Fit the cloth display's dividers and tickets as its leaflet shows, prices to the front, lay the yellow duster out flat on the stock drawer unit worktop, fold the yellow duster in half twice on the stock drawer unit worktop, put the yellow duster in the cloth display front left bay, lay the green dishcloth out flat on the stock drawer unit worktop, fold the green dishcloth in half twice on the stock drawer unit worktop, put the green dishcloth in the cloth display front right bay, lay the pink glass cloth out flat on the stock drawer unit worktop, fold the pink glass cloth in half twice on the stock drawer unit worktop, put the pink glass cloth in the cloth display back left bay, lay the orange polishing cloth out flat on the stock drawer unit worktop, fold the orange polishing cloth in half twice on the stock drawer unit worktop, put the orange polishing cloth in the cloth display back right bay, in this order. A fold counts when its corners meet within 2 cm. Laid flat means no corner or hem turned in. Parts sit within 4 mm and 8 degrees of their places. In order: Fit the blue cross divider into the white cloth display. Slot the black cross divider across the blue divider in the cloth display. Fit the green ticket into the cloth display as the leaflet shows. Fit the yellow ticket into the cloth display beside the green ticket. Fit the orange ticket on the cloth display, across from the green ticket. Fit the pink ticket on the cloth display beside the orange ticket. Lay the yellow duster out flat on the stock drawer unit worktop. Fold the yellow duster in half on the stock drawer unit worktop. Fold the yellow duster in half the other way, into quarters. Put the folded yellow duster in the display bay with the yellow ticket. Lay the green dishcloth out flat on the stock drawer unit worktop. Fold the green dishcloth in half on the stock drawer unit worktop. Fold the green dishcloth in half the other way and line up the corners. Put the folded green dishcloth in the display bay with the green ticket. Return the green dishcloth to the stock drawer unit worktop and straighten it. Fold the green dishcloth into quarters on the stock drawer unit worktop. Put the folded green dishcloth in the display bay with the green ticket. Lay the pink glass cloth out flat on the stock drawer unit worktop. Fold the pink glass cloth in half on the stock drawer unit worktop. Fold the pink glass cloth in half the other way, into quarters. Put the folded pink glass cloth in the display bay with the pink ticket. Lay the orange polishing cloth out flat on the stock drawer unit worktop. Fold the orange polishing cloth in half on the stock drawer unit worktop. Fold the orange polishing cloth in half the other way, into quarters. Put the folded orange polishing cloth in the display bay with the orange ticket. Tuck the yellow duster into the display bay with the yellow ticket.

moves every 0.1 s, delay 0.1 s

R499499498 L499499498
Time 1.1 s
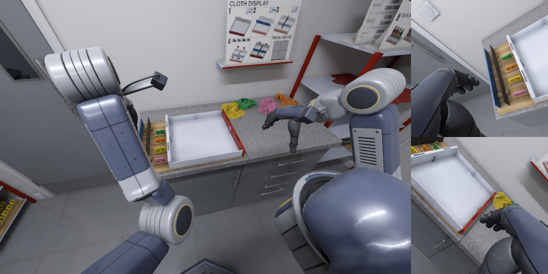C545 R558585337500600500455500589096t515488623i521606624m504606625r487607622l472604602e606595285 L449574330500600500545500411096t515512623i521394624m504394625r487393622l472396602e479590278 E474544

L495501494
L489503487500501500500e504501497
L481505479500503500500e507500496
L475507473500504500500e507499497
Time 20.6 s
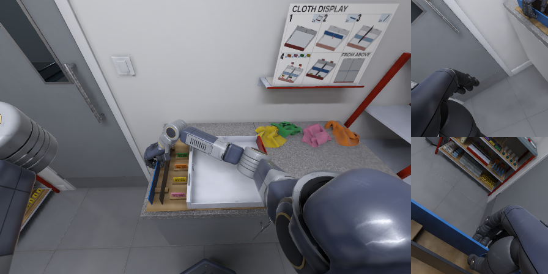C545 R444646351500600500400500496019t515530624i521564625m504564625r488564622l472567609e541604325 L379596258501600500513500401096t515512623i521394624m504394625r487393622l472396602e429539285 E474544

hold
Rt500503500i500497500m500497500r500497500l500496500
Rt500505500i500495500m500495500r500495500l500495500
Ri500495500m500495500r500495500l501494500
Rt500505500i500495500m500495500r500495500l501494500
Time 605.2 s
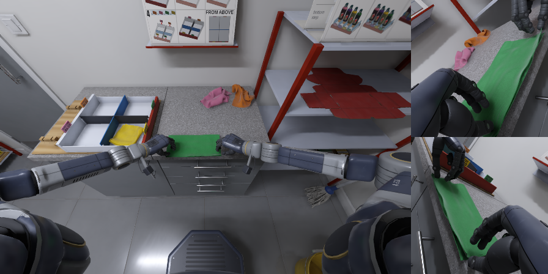C552 R519650347464590526427456552018t512526626i523559625m506559625r490540566l479539559e614580283 L459651349525592529439538431021t515478627i524443625m506442625r490460566l478461559e381575270 E500552

R504489493504504506500t503504499i500504500m500504500 L509483505496500503500t500493498i500495500m500496500
R506490493505505507500t502497499i500510500m500510500 L509484505496500504500t500490498
R506492493505505506500t501500499i500504500m500504500 L509484506496500504500t500494498i500495500m500496500
R505496494506505506500t500490500i500511500m500511500 L510486506496500504500
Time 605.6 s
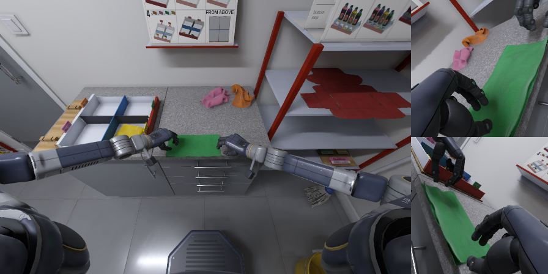C552 R520646346459585533434447553027t515526625i523567625m506567625r490540566l479539559e616587274 L462645351521595524437531429018t515472625i524438625m506438625r490460566l478461559e382568276 E500552

R504501495506504507500t500497500i500503500m500503500 L512489507496500504500t500502500i500496500m500495500
R504503495506504507500t500490500i500509500m500509500 L512491507496500504500
R504503495506504506500t500498500i500502500m500502500 L511491506496499503500t500503500i500497500m500497500
R503502496505504505500t500490500i500510500m500510500 L509492504497499503500m500498500
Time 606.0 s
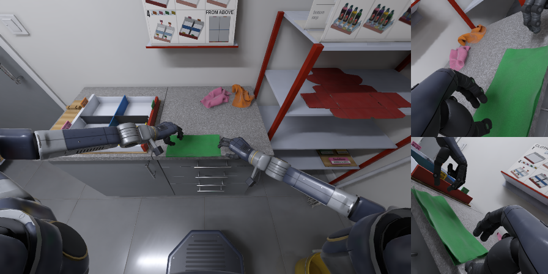C552 R522646344453576545444435552044t515517625i524576625m506576625r490540566l479539559e613602256 L467640355515598517436522427025t515473624i524433625m506433625r490460566l478461559e388555287 E500552

R502502496503502504500t500487500i500513500m500513500 L506494502498500502500
R500501497501501502500 L502497501
R500500499
L500500499
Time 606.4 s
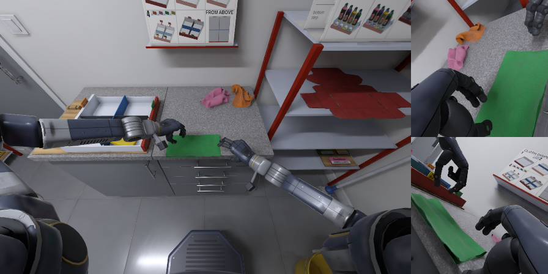C552 R522647343452573548448432551068t515506625i524588626m506588625r490540566l479539559e611606252 L468638356513598515436520426027t515474624i524432625m506432625r490460566l478461559e391551291 E500552

hold
hold
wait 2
L500500498
hold
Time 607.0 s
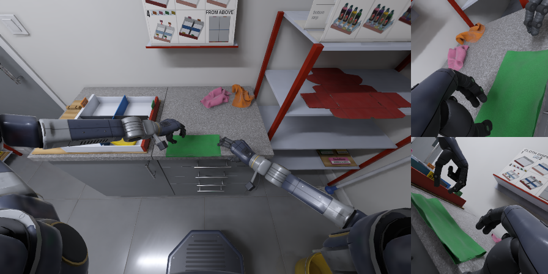C552 R522647343452573548448432551070t515504624i524589625m506589625r490540566l479539559e611606252 L468638356513598515436520426027t515474624i524432625m506432625r490460566l478461559e391551291 E500552

hold
hold
R499503499
R498507499
R497511499
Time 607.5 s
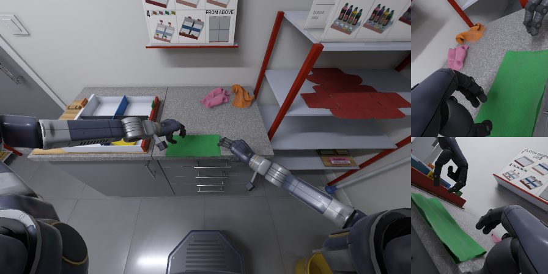C552 R522648344452573548448432551070t515504624i524589625m506589625r490540566l479539559e611607252 L468639355513598515436520426027t515474624i524432625m506432625r490460566l478461559e391552290 E500552

R496513500
R497514500
R497514499
R499514499
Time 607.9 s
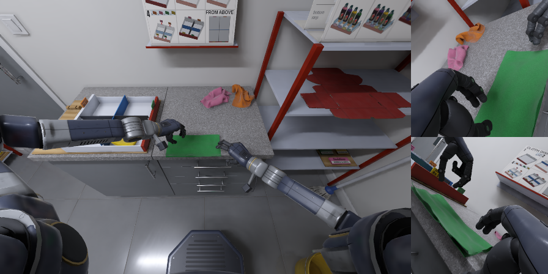C552 R521654344452573548448432551070t515504624i524589625m506589625r490540566l479539559e608610251 L468639355513598515436520426027t515474624i524432625m506432625r490460566l478461559e391552290 E500552

R500514499
R500511499
R499507499
R500503499
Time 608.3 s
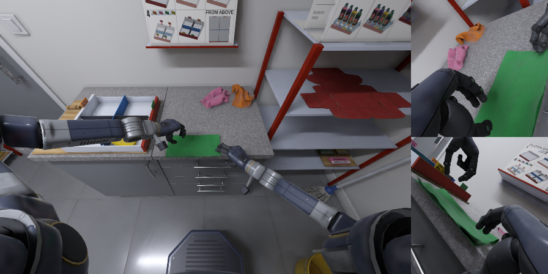C552 R521659344452573548448432551070t515504624i524589625m506589625r490540566l479539559e605613251 L468639355513598515436520426027t515474624i524432625m506432625r490460566l478461559e391552290 E500552

hold
hold
hold
R500500499
R500501499
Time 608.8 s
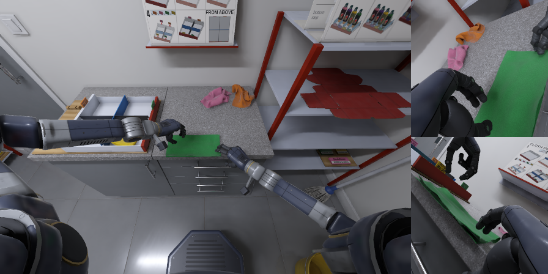C552 R521660344452573548448432551070t515504624i524589625m506589625r490540566l479539559e605613251 L468639355513598515436520426027t515474624i524432625m506432625r490460566l478461559e391552290 E500552

hold
R500501499
hold
R500501498
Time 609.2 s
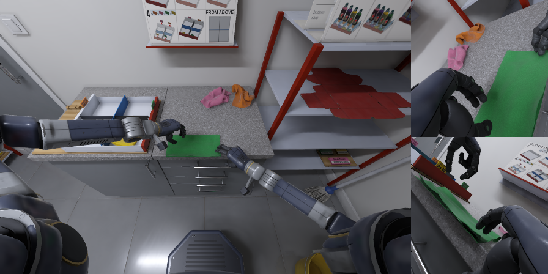C552 R521660344452573548448432551070t515504624i524589625m506589625r490540566l479539559e605613251 L468639355513598515436520426027t515474624i524432625m506432625r490460566l478461559e391552290 E500552

R500501495
R500501493
R500500492
R500500492
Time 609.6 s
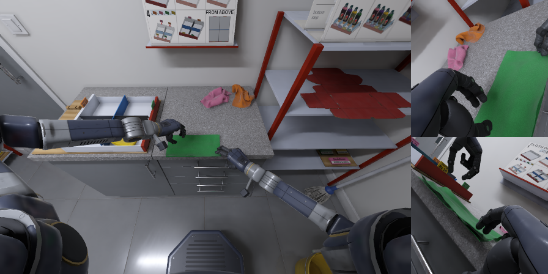C552 R521661342452573548448432551070t515504624i524589625m506589625r490540566l479539559e605613249 L468639355513598515436520426027t515474624i524432625m506432625r490460566l478461559e391552290 E500552

R500500493
R500501495
R500500497
hold
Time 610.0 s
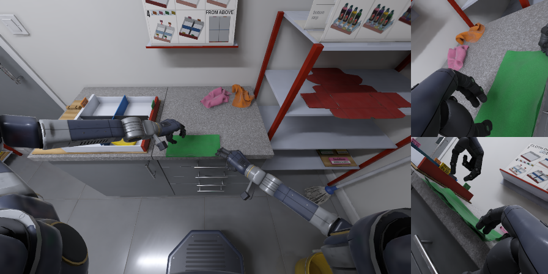C552 R521661340452573548448432551070t515504624i524589625m506589625r490540566l479539559e605613247 L468639355513598515436520426027t515474624i524432625m506432625r490460566l478461559e391552290 E500552

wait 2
R499498499
R499496500
R499495502
R499495504
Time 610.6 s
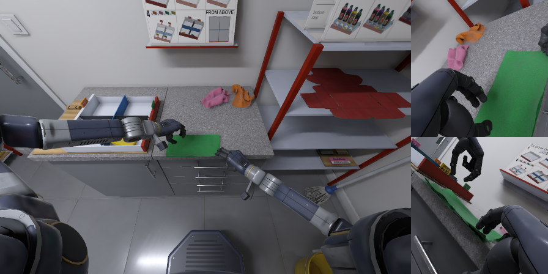C552 R521660340452573548448432552070t515504624i524589625m506589625r490540566l479539559e605613248 L468639355513598515436520426027t515474624i524432625m506432625r490460566l478461559e391552290 E500552

R499497506
R499500507
R500503506
R501504503
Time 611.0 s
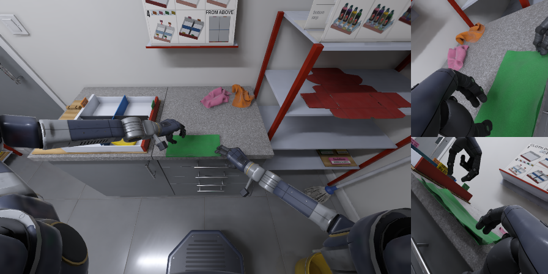C552 R520660343452573548448432551070t515504624i524589625m506589625r490540566l479539559e605613251 L468639355513598515436520426027t515474624i524432625m506432625r490460566l478461559e391552290 E500552

R500504500
R500504499
hold
hold
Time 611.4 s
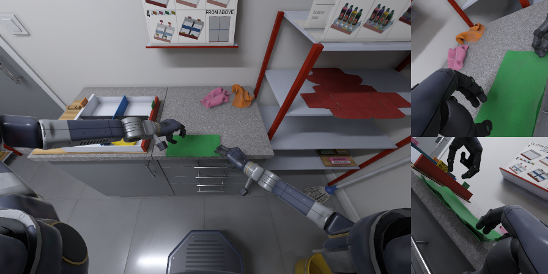C552 R520662344452573548448432551070t515504624i524589625m506589625r490540566l479539559e604614251 L468639355513598515436520426027t515474624i524432625m506432625r490460566l478461559e391552290 E500552

hold
R500500499
hold
R500501499
hold
R500501499
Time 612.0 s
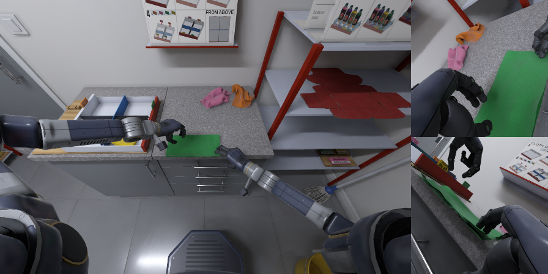C552 R520662344452573548448432551070t515504624i524589625m506589625r490540566l479539559e604614251 L468639355513598515436520426027t515474624i524432625m506432625r490460566l478461559e391552290 E500552

R500501499
R500501497
R500501495
R500501493
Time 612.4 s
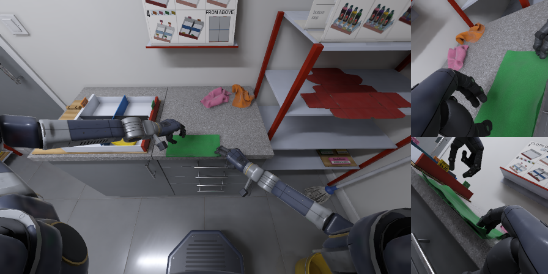C552 R520663343452573548448432551071t515504624i524590625m506590625r490540566l479539559e604614250 L468639355513598515436520426027t515474624i524432625m506432625r490460566l478461559e391552290 E500552

R500501492
R500501492
R500500493i500498500
R500500495m500498500
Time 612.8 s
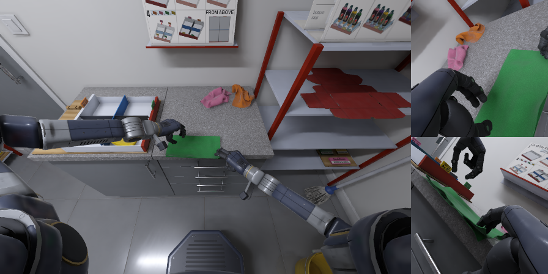C552 R520663340451573548448432551071t515504624i524590625m506591625r490540566l479539559e604614248 L468639355513598515436520426027t515474624i524432625m506432625r490460566l478461559e391552290 E500552

R500500497
hold
Rm500498500
hold
R499499500t500504500i500494500m500495500
R497495501500499500500
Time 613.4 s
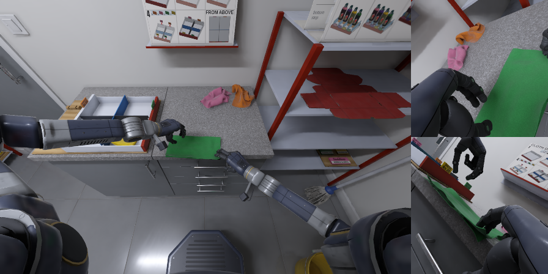C552 R520663340452573548448432551069t515505624i523589625m506589625r490540566l479539559e604614247 L468639355513598515436520426027t515474624i524432625m506432625r490460566l478461559e391552291 E500552

R496493502t500511500i500488500m500488500
R496493502t501509500i500496500m500496500r500500499
R497494501t500501500i500498500m500498500r499500500
R497494501t500505500i500495500m500495500
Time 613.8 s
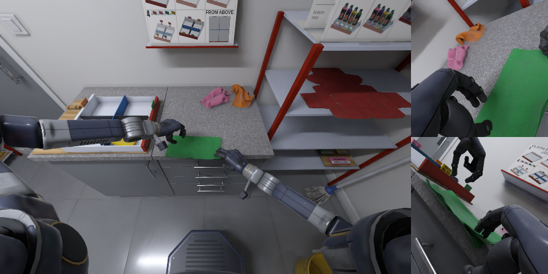C552 R518661340451573547447432551052t515514625i524581625m506582625r490540566l479539559e604614249 L468639355513598515436520426027t515474624i524432625m506432625r490460566l478461559e391552290 E500552

R496494501t500510500i500488500m500488500
R496495501i500488500m500488500
R496495501t500511500i500488500m500488500r501500500
R497495500t500511500i500490500m500489500
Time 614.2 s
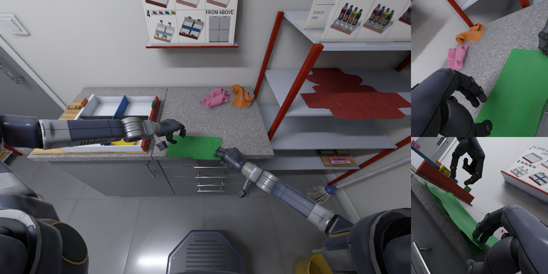C552 R517658341451573547447432551029t515524625i524568625m506568625r490540566l479539559e604614250 L468639355513598515436520426027t515474624i524432625m506432625r490460566l478461559e391552290 E500552

R497496500t500504500i500495500m500495500
R498496501t500504500i500494500m500494500
R498497501t500505500i500495500m500495500
R499498500i500494500m500495500
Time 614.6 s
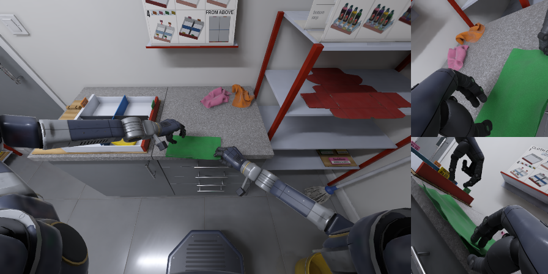C552 R516657342451573547447432551016t515530625i524560626m506561626r490540566l479539559e604614251 L468639355513598515436520426027t515474624i524432625m506432625r490460566l478461559e391552290 E500552

Rt500506500i500494500m500494500
Rt500506500i500494500m500494500
Rt500506500i500494500m500494500
Rt500507499i500493499m500493499
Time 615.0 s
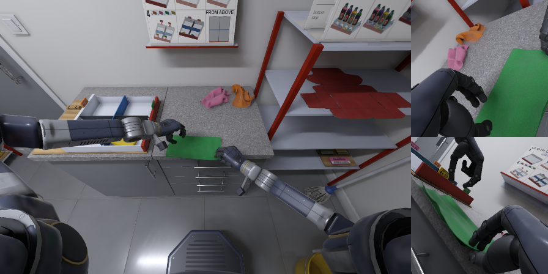C552 R515657342451573547447432551003t515536625i524554626m507555627r490540566l479539559e604614251 L468639355513598515436520426027t515474624i524432625m506432625r490460566l478461559e391552290 E500552

Rt500509499i499493498m500492499
Rt500510498i499495498m499495498
Rt502524491i496489495m498489493r500500498l500500499
R500501499t504537482i494482492m497482489r500500497l500500497
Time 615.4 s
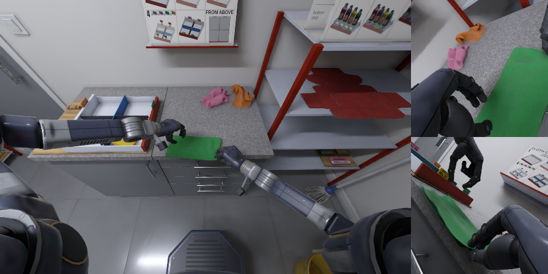C552 R515656342451573548448432551000t515537626i525551626m506554627r490540566l479539559e604614251 L468639355513598515436520426027t515474624i524432625m506432625r490460566l478461559e391552291 E500552

Rt505543477i493479490m498478487 L502500499500501500500
Rr500500497l501500497 L507501502499504501500
Rm497480488r500500497 L513502505498508502500
Rt506543477l501501498 L518501509499511503500
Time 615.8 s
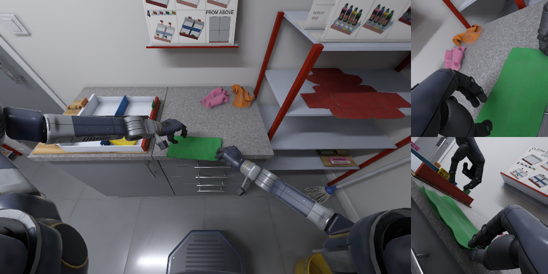C552 R516656342451573548447432551000t514537626i524549625m506552626r491540562l479539556e605614251 L472640357513598512431518430027t515474624i524432625m506432625r490460566l478461559e400543298 E500552

Rr500500497l500500498 L521499512499512503500e559466528
Rl500500498 L523499512498513503500e542488519
Rr499500497l500500498 L521502510498514503500e529501515
Rr499501498l500501498 L521503510498515504500e525508514
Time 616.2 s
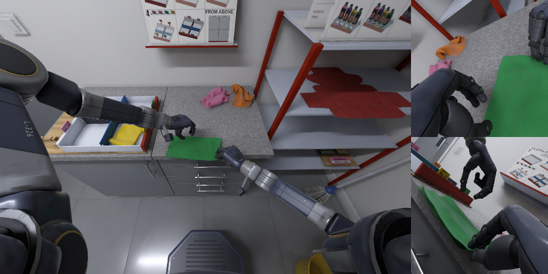C552 R515656342451573548447432551000t514537626i524548625m507552626r491540559l479540553e604614251 L480639362510599508417513445027t515474624i524432625m506432625r490460566l478461559e419534307 E500552

L522504511497516504500e525512514
Rr500501499l500501499 L524504511497516504500e527514513
Rr500501499l500501499 L527504508498516504500e527516512
L530505506499516503500e525520511
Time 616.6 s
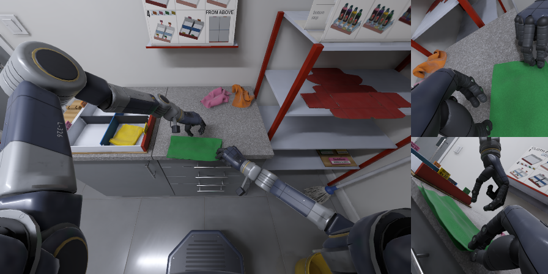C552 R515656342451573547447432551000t512536626i523547625m507551625r490541557l478541551e604614251 L491642366505600502406505467027t515474624i524432625m506432625r490460566l478461559e431540313 E500552

Rr500502499 L531506504500516503500e523524510
L531507502500516503500e523527508
L532506502500516502500e525530507
L528505502500514502500e524529505
